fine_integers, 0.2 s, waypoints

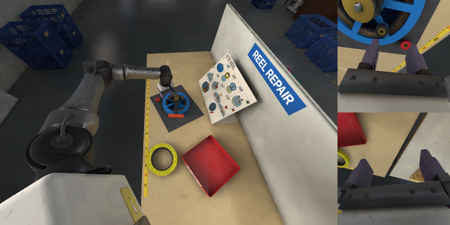R 400 -340 361, 0 0 -100, 0 -100 0, 94. L 494 467 119, 0 0 -100, -98 18 0, 54. Head 52 60. Camera 200 52 742, 30 39 -87, 79 -61 0
40016,-34012,36098,31405,8,10,9400,49358,46688,11904,-20073,24135,32,5423,9157,10536

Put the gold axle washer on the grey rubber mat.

40062,-33948,36103,31410,-85,12,9400,52088,42584,13504,-15819,27111,25,5423,9130,10534
